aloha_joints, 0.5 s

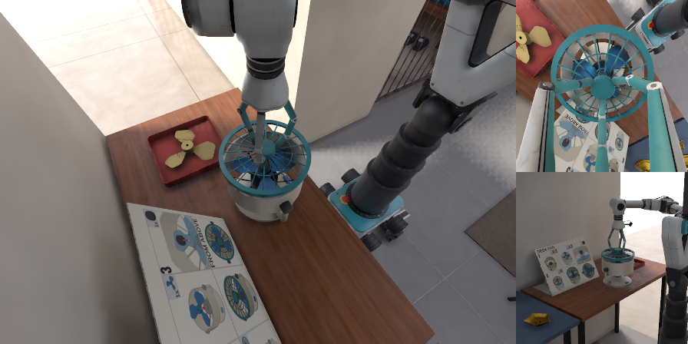R joints 91 42 -86 100 -90 95 131, 500 -120 984, 0 -1 -100, -30 95 0, 40, tips 0 -25 199, 24 14 199, -23 14 199. Torso joints 364. Camera 679 168 1414, -26 -47 -84, -86 51 -2
[1.593, 0.727, -1.493, 1.742, -1.572, 1.650, 2.282, 0.23, 0.000, -0.025, 0.199, 0.024, 0.014, 0.199, -0.023, 0.014, 0.199, 0.364]

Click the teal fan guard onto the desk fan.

[1.581, 0.728, -1.497, 1.745, -1.582, 1.636, 2.317, 0.14, 0.000, -0.004, 0.193, -0.004, -0.003, 0.188, 0.005, -0.003, 0.188, 0.364]
